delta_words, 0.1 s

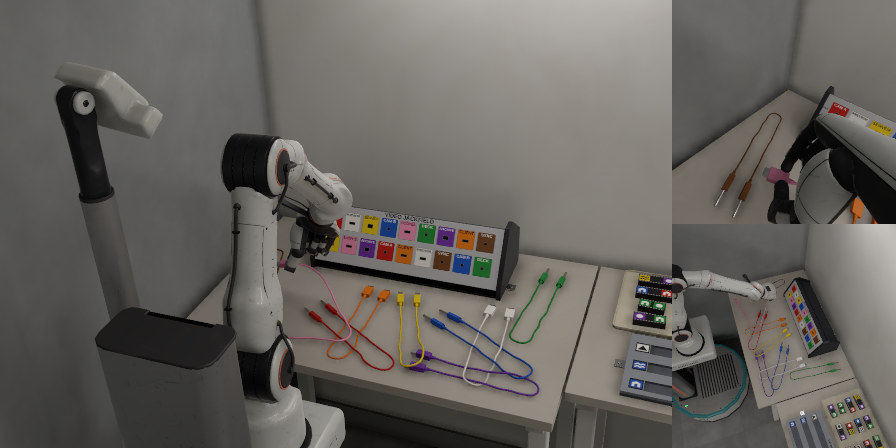R -185 1069 1685, -41 91 -7, 11 12 99, 7, tips 24 45 155, 26 81 157, 9 64 88, -14 62 79, -32 59 71. Base. Camera 1178, -3 50 87, 100 7 0

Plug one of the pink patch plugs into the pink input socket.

R right 20 up 8 away 9 tipnear 7 tipright 3 close 7t501510497i502489494m500500500r499500499l500500500 B500500500
